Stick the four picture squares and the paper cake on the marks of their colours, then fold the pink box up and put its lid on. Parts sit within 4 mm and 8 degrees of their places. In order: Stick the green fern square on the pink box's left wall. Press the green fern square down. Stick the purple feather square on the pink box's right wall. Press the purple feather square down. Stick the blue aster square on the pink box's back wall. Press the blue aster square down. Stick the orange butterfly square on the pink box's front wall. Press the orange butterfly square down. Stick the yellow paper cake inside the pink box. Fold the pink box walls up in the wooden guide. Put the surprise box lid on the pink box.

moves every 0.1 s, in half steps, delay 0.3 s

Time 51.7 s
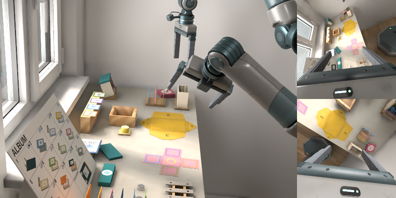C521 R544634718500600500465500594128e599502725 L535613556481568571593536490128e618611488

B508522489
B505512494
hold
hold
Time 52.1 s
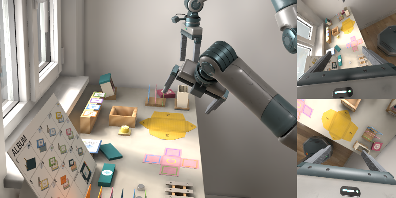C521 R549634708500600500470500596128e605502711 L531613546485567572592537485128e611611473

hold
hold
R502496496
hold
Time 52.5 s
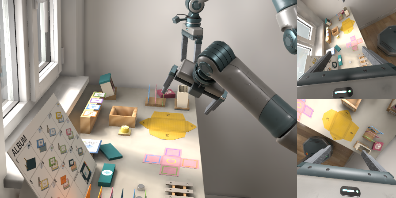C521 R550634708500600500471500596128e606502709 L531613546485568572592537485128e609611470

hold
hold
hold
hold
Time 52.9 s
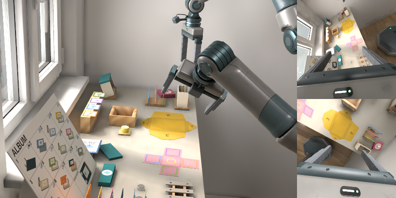C521 R550634707500600500471500596128e606502709 L531613546485568572592536485128e609611470

R500498500500500502500
R496496500498500504500
R490494503493502507500
R481492506491502511500e514508524
R475490509488504515500e519512530
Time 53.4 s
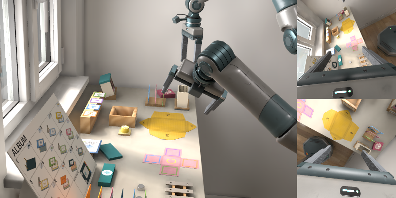C521 R549634707500600500471500596128e606502709 L531613546485568572592537485128e609611470

R467486511486506521500e522514536
R458482514483506524500e531518545
R454480519481506528500e537524554
R447478525479508532500e542530563
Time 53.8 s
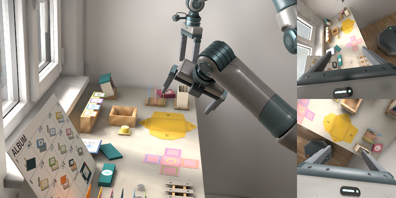C521 R546633708494600495472503596128e610503714 L531613546485568572592537485128e609611470

R441474530478508536500e545536567
R434472537478510540500e547544571
R431472545480512542500e549552575
R428470553479514544500e550562580
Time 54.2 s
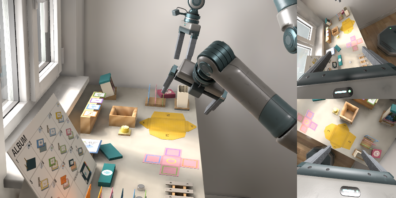C521 R539630711479597485475510596128e617507723 L531613546485568572592537485128e609611470

R427470561481516546500e550570580
R425470569481518548500e548580579
R426476575483520549500e544588579
R425480581485522549500e538598576
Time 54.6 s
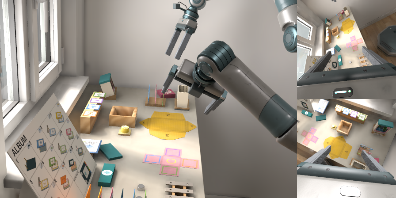C521 R528626718458587476478516596128e625516735 L531613546485568572592537485128e609611470

R427488585487524545500e531606574
R429498587490526543500e523612569
R430508589492528539500e514618562
R431520585494528536500e502622555
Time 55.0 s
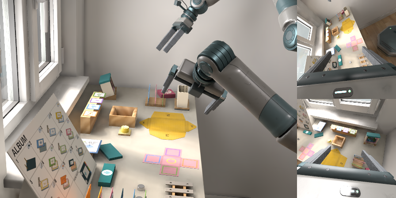C521 R516623730435571474483520596128e632530747 L531613546485568572592537485128e609611470

R433532580497528530500
R433542569497528526500
R432552557498528520500
R431560543500526516500e460622522
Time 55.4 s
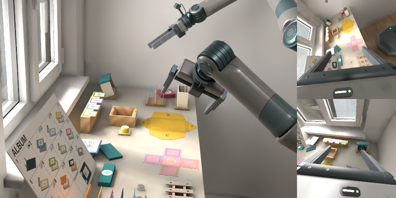C521 R504624743418555481492523597128e634548756 L531613546485568572592537485128e609611470

R431566529501524510500e448618513
R430568515504522504500e441616506
R428570499504520498500e432608497
R428568480505516494500e423594488
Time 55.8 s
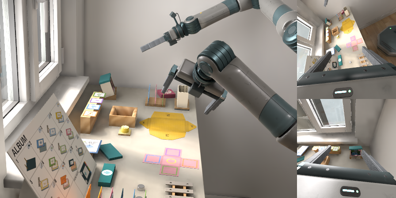C521 R495631752412546491502524597128e631562760 L531613546485568572592537485128e609611470

R427566464507512491500e416582479
R428560454507508489500
R429552444509504487500
R432544437509500487500e413552465 Le496500504
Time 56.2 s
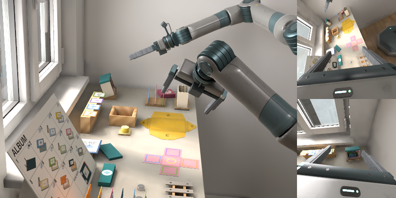C521 R482644753411545502514522597128e619582760 L531613546485568572592537485128e609611470

R437534429510498485500e412542461
R438526423510496485500e410532457
R438516417510494485500e410522455
R446510420512492485500e418512455
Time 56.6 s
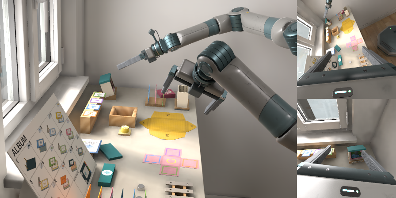C521 R471653745414551506517517597128e607591755 L530613546485568572592536485128e609611470

R453502425512492485500
R459496429511490487500
R464492436509490487500
R470490441509490489500e447492464
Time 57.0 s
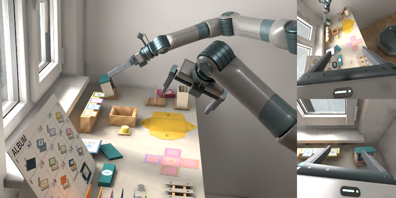C521 R461656733419558506515510598128e595593749 L530613546485568572592536485128e609611470

R475488447507492491500
R479486454507494493500
R484486462507494495500
R489488471
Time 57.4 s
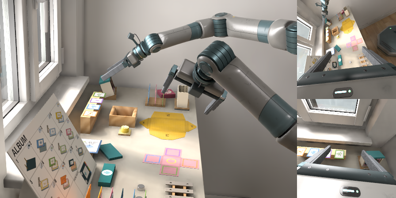C521 R455656723422563505510504599128e587593743 L531613546485568572592537485128e609611470

R494492479504496496500
hold
hold
hold
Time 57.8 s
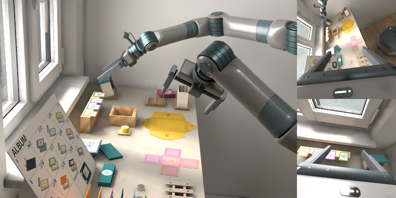C521 R452654717424565505507501600128e583592741 L531613546485568572592536485128e609611470

hold
hold
hold
R502494498
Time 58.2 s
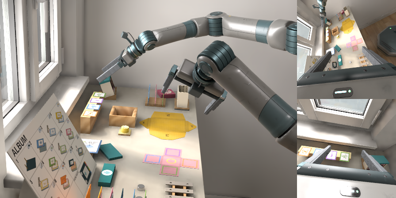C521 R452654716425566505506500600128e582592740 L531613546485568572592537485128e609611470

R504492496
hold
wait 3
R508508499500500500460
R512524497500500500460
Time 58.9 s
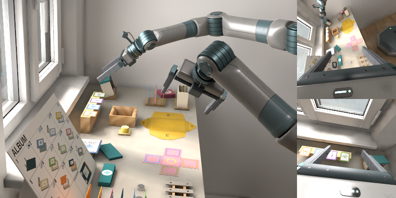C521 R452653716425566505506500600128e582592740 L531613546485568572592537485128e609611470

R514552497498500500460
R512574499498500502476
R510576499
R508564499e489520489
R506538497500500500500
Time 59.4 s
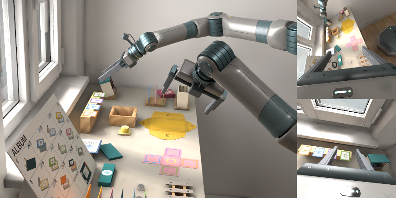C521 R454658716425566505506500600064e583594740 L531613546485568572592537485128e609611470

hold
R504504498
hold
hold
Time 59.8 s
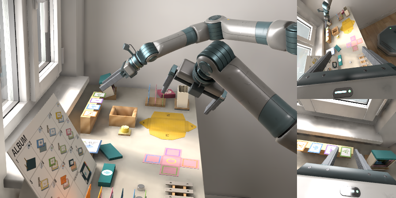C521 R454668716425565504506501600064e582596739 L531613546485568572592537485128e609611470

R496514500
R490528501
R490536501502500500500
R492534501
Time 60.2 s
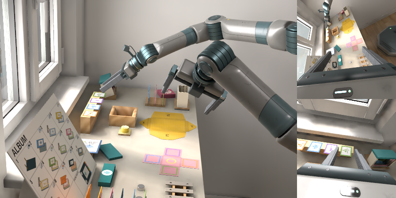C521 R454669716425566504506501600064e582596739 L531613546485568572592537485128e609611470

R496524500
R500514500
R502508500
R504502498500500500486
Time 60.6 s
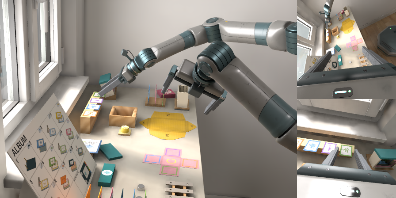C521 R452674716425566505506500600064e580599737 L530613546485568572592536485128e609611470

hold
hold
R506498499
R506498499500500500496
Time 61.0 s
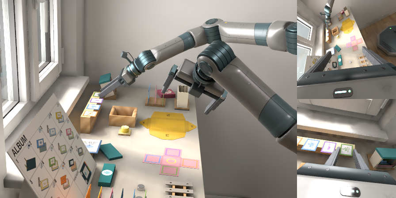C521 R452676716425566505506500600053e579599737 L531613546485568572592537485128e609611470

hold
R506494497
R514478481500494500500
R524460460500488500500
R540448428502476498500
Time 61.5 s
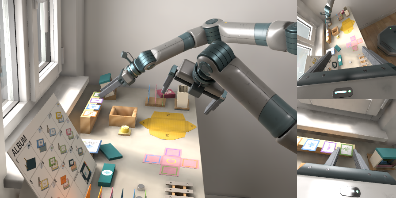C521 R452676716425565505506500600053e580600737 L531613546485568572592536485128e609611470

R555450399502466498500
R567458376502460498500e522474520
R572466367500458498500
R575474361500456498500
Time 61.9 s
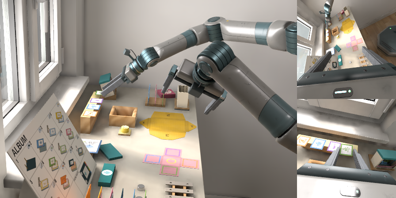C521 R457670708425566498497499600053e583597740 L531613546485568572592537485128e609611470

R577480361500454496500
R579488359500454496500
R581492360500454496500
R581496360500456498500e487496491
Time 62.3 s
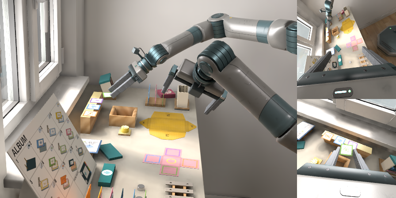C521 R468665687428567482475499597053e586594743 L531613546485568572592537485128e609611470

R581500360500456498500
R581504360502454498500
R581510360502454498500
R581514362502454498500
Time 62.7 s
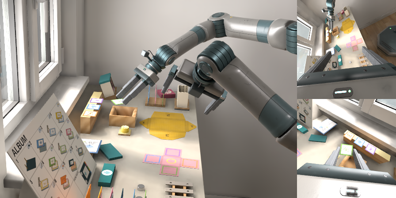C521 R480665666435568466453499588053e586593742 L531613546485568572592536485128e609611470

R580518364500456498500e459506466
R582522364500456498500e454502461
R582524364500456496500e449508452
R582528366502456496500e445508448
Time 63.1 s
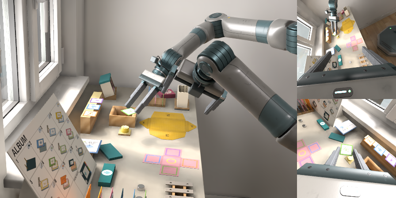C521 R492667645445569452433498574053e581594739 L531613546485568572592536485128e609611470

R582532366502454496500e442510442
R582538370500454498500e440514436
R582540370500456498500e437516427
R581546374500456498500
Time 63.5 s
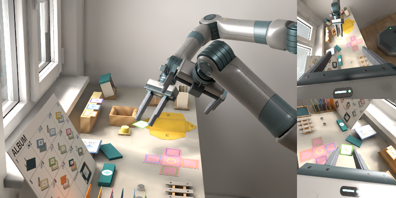C521 R505672624459570442417499556053e574595732 L531613546485568572592537485128e609611470

R579548375502456498500
R574552385502458498500
R569550395502462498500
R557544415500468498500
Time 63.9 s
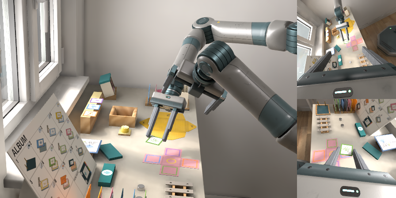C521 R517679605475571434406500535053e565597721 L531613546485568572592537485128e609611470

R543532436500476498500
R528520461
hold
hold
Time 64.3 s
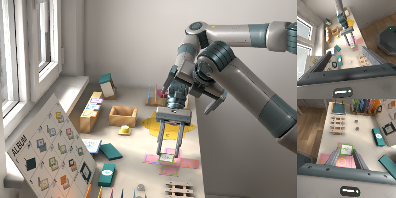C521 R526686590489571431401501517053e557600710 L531613546485568572592537485128e609611470

hold
hold
hold
hold
hold
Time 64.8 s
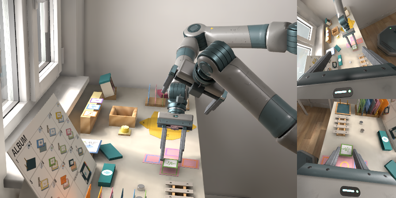C521 R527688588491572431401501514053e556601707 L531613546485568572592537485128e609611470

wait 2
R502508498e493500487
R502518496502498502500
R501524494
R500526496
R500522498
R502516500
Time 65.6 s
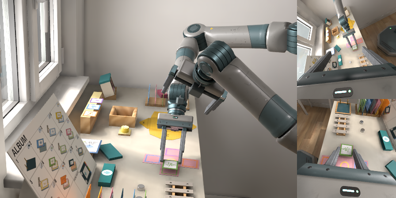C521 R527690587491572431401500513053e556601706 L531613546485568572592537485128e609611470

R504510498
R504504498500500500511
hold
hold
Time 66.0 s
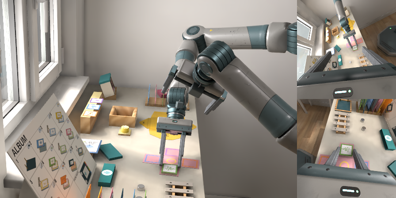C521 R527693587491572431401500513053e555603705 L531613546485568572592537485128e609611470

R502500500
R502498500
R500492500
R494486497
R477486494
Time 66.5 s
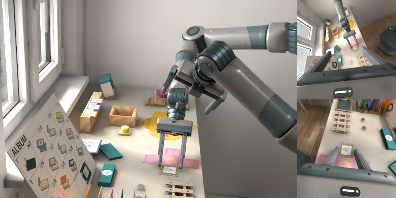C521 R527693587491572431401500513064e555603705 L531613546485568572592537485128e609611470

R461490492
R465502492
R477510494
R492516499
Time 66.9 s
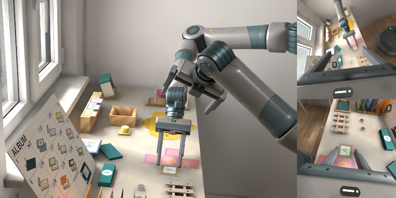C521 R524692586491572431401500513064e555602704 L531613546485568572592537485128e609611470

R498514500
R502510500
hold
hold
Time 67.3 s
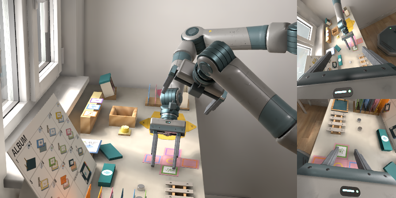C521 R521693586491572431401500513064e554604702 L531613546485568572592537485128e609611470

R495486512502506502500
R485460525502512502500e502462518
R466436553502524502500e512450539
R452420577502534502500
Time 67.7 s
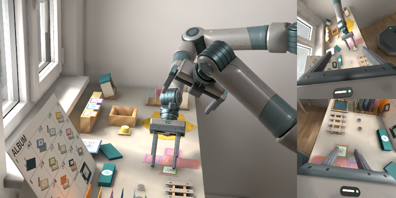C521 R521693586491572431401501514064e554604702 L531613546485568572592537485128e609611470

R442420597500542502500
R433424608500548500500
R428432613500548500500
R426436617500550500500
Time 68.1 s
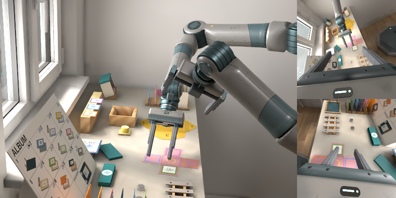C521 R515685594482572433403500526064e556598708 L531613546485568572592537485128e609611470

R425442621500548500500
R425448623500550500500e546484559
R425452625500548502500e541486548
R425456627500550502500e536484542
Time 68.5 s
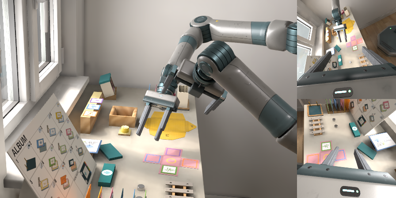C521 R503674613464572441415500552064e566594723 L531613546485568572592537485128e609611470

R422462629500550502500
R422466629500550500500
R424470631500548500500
R424474631500548500500
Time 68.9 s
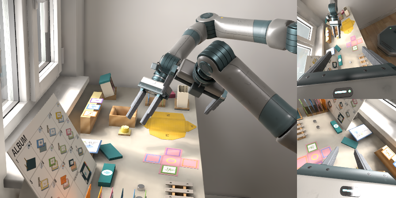C521 R491667633449572452431500573064e572592731 L531613546485568572592537485128e609611470

R424480633500548500500
R426488635500550500500e507496507
R426492635500550502500
R426498635502550502500
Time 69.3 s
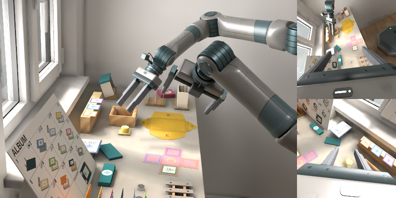C521 R478663653439572466452500588064e576591735 L531613546485568572592537485128e609611470

R428506633502550502500
R428514631502548500500
R433520624500546500500
R440524612500542500500e473512473
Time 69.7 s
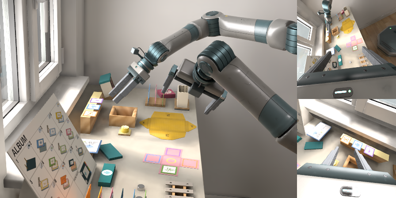C521 R466663674432572483477500597064e577591736 L531613546485568572592537485128e609611470

R454524592500534500500
R467520567502526502500
R482512540502516502500
hold
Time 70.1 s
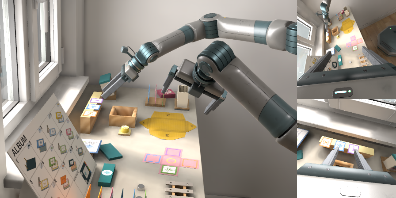C521 R456667692431572499499501600064e574593733 L531613546485568572592536485128e609611470

hold
R502498500500502500500
hold
hold
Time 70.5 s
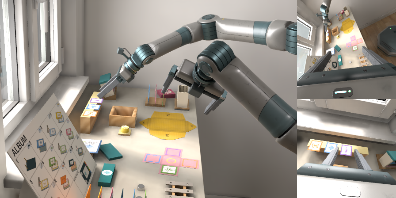C521 R453669697430572504506500600064e573594732 L531613546485568572592537485128e609611470

R494512499
R488526501
R488534501
R492532499
R498522500
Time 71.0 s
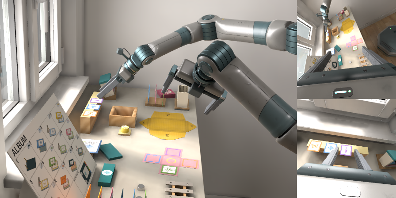C521 R453670697431572504507501600064e573594731 L531613546485568572592537485128e609611470

R500514498
hold
R502504498502500500486
R504500498
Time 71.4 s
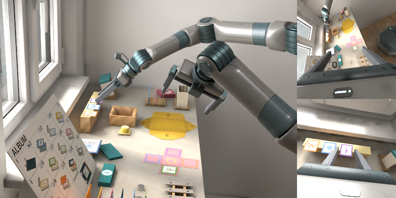C521 R451675698431572504507501600064e571597729 L531613546485568572592537485128e609611470

hold
hold
R504498498500500500496
hold
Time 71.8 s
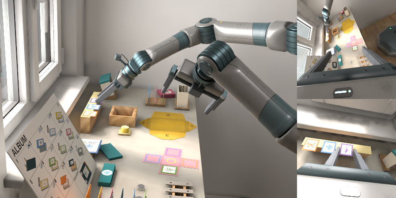C521 R451676698431572505507500600053e571598729 L531613546485568572592537485128e609611470

R506496497
R517480488
R531462473500502498500
R556448447
R578450428500502498500e514476518
R594460411500502498500
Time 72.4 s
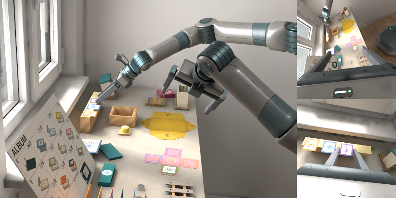C521 R452675697431572505507500600053e572597730 L530613546485568572592536485128e609611470

R600468404498502496500
R605478400
R607486400498502496500
R607494398
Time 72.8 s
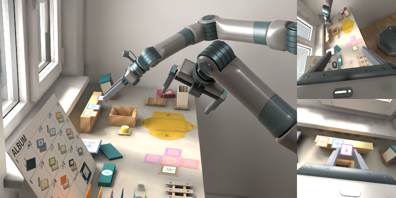C521 R462669688431572505508500600053e574594732 L531613546485568572592537485128e609611470

R607502398500502498500e480506480
R607508396500502498500
R607512398500502496500
R607516398500504496500
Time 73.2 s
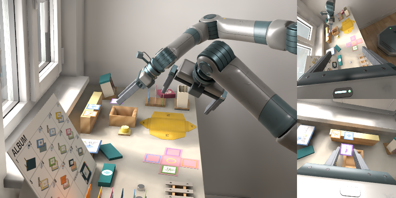C521 R480666671433574506509500600053e574595733 L531613546485568572592536485128e609611470

R605522400
R605526400498502496500e454530439
R605532402498502496500
R603536402
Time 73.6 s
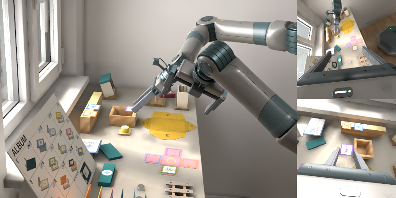C521 R496669656434575507511500599053e569598727 L531613546485568572592536485128e609611470

R602542404500502498500
R600546406500502498500e452556405
R600552408500504498500
R593552413
